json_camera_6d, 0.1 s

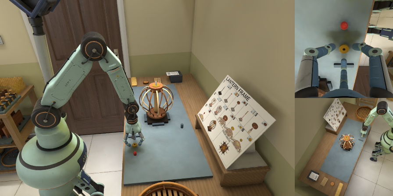R -75 255 1125, 4 86 51, -90 -19 39, 50, tips 0 -33 147, 29 16 146, -29 17 147. Base. Camera 851, -5 -85 -52
{"arm": {"position": [-0.075, 0.255, 1.125], "rotation": [-0.429, 0.481, -0.764, -0.902, -0.188, 0.388], "gripper": 0.050, "thumb": [0.000, -0.033, 0.147], "index": [0.029, 0.016, 0.146], "middle": [-0.029, 0.017, 0.147]}, "base": [0.000, 0.000, 0.000]}

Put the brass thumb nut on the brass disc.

{"arm": {"position": [-0.074, 0.269, 1.134], "rotation": [-0.429, 0.482, -0.764, -0.902, -0.187, 0.389], "gripper": 0.050, "thumb": [0.000, -0.033, 0.146], "index": [0.029, 0.016, 0.146], "middle": [-0.029, 0.017, 0.147]}, "base": [0.000, 0.000, 0.000]}
